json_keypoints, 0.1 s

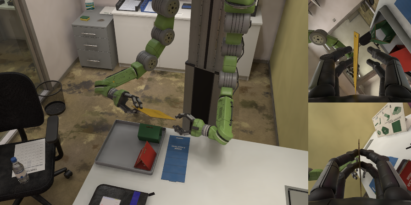R 532 -76 316, 9 99 -5, 64 -10 -76, 0, tips 18 -7 145, 18 6 146, -18 6 146, -18 -6 146. L 386 71 177, 3 -99 -13, 63 12 -77, 35, tips 19 25 147, 18 -26 147, -18 -26 147, -18 27 147. Base. Camera 1363 602 1250, -63 -44 -64, -56 83 -2
{"right": {"points": [521.1, -195.2, 321.9, 525.7, -74.9, 323.4, 538.5, -76.9, 308.1], "thumb": [18.3, -6.7, 145.4], "index": [18.4, 5.8, 145.8], "middle": [-18.4, 6.3, 146.1], "ring": [-18.4, -6.1, 145.9]}, "left": {"points": [382.5, 190.3, 192.7, 403.0, 74.7, 155.4, 368.2, 68.1, 197.9], "thumb": [18.6, 25.4, 146.9], "index": [18.4, -25.9, 146.7], "middle": [-18.4, -25.7, 146.8], "ring": [-18.4, 26.9, 147.0]}, "base": [0.0, 0.0, 0.000]}

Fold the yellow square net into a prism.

{"right": {"points": [515.6, -207.3, 321.7, 517.5, -87.1, 328.5, 530.8, -88.1, 313.5], "thumb": [18.3, 14.9, 132.3], "index": [18.4, -26.1, 124.5], "middle": [-18.4, -26.6, 124.1], "ring": [-18.4, 25.9, 124.9]}, "left": {"points": [380.7, 162.2, 185.5, 391.9, 42.7, 162.2, 361.5, 42.0, 197.5], "thumb": [18.6, 19.6, 146.9], "index": [18.4, -21.0, 146.7], "middle": [-18.4, -20.8, 146.8], "ring": [-18.4, 21.0, 147.0]}, "base": [0.1, 0.0, 0.000]}
